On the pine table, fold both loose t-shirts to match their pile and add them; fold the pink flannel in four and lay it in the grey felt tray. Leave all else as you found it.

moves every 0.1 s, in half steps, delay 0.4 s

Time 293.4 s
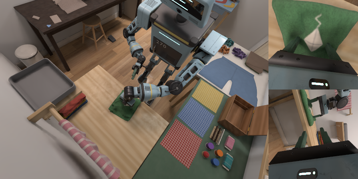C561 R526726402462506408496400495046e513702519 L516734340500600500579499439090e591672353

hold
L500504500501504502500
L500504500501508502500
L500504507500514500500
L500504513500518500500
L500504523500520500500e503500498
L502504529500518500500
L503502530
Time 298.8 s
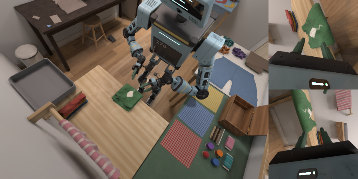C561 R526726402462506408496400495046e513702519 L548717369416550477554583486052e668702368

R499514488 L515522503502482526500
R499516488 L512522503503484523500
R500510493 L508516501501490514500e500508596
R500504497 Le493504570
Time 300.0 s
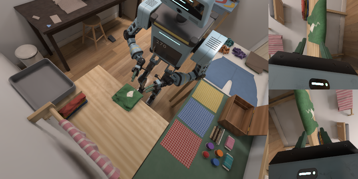C561 R526730399462505408496400496046e514704516 L554724372411523461526597498049e677708417

R500516487498500501500 L502536499503484523500
R502516489498500501500 L503540500503484523500
R501510492 L501528502502490516500
hold
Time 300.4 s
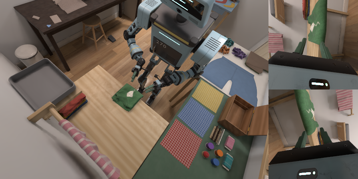C561 R526731398462504408497400497046e515705515 L555726371411517457519598499049e673708427

Le502500496
L502500499
R500502500500500500503 L502504499500498500500e502502493
R499506498 L500512500502494506500e493502500
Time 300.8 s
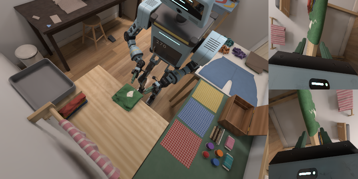C561 R526734396462503408497400497046e516706513 L555732371413507451507600502049e667707435

R499506496 L500518500502494509500e485502507
L500514500500496507500e489502506
hold
hold
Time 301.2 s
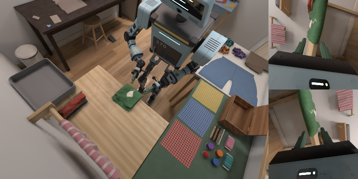C561 R526734396462503408497400497049e516706512 L555733371414506449506600502049e667707434

hold
hold
L497500502
L495500506502504499500
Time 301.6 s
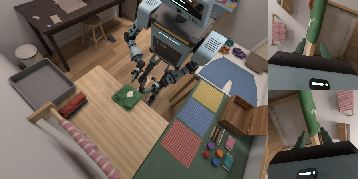C561 R526734396462503408497400497049e516707512 L555735371415503448502600503049e666708435

L490502513503508498500
L483504518505512496500
L480506523504516495500e507506477
L481510527505518494500e509506473
L483514531507518490500e513506468
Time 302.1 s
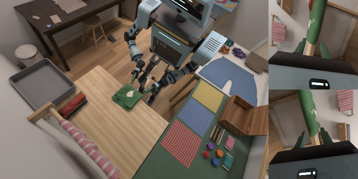C561 R526734396462503408497400497049e516706512 L554735373413505450503600504049e666708434

L485516529508518487500e515506461
L488518527506516485500
L494520522505514484500
L501522517504510482500e517502447
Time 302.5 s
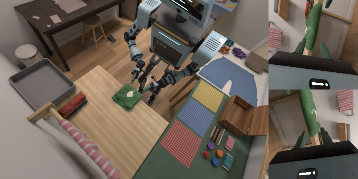C561 R526735396462503408497400497049e516707512 L549737378408511461509599507049e668709428

L507522510504504482500e519500443
L513518498501498484500e519500443
L517514489498496487500e518498441
L521508484497492490500e516494442
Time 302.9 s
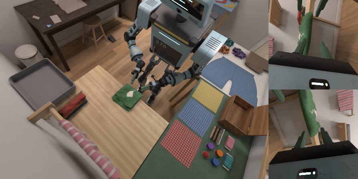C561 R526734396462503408497400497049e516706512 L548741383407524471522597510049e671710419

L522498476496488495500e515492443
L524490472494486502500e516492445
L525482471492484506500e516490448
L523474470493486510500e514488452
